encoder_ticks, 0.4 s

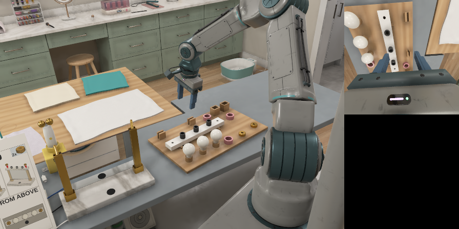R joints 58 43 49 101 -43 45 -71, 575 -211 180, 18 -3 -98, 97 -15 18, 65. Torso joints 601. Camera -158 560 759, 62 -59 -51, -71 -70 -5
2709,2533,2611,3194,1560,2565,1239,65,601

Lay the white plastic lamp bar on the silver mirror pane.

2708,2620,2563,3138,1563,2650,1168,65,601
